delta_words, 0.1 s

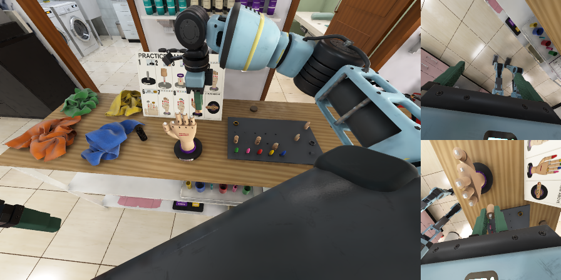R -38 295 397, 0 100 0, 8 0 100, 16. L -329 280 14, 0 100 0, 91 0 41, 110. Base. Head -24 51. Camera 1312, 0 78 63, 100 0 0

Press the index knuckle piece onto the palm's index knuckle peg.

R left 42 up 30 near 15 tipaway 0 close 16 L right 0 tipaway 0
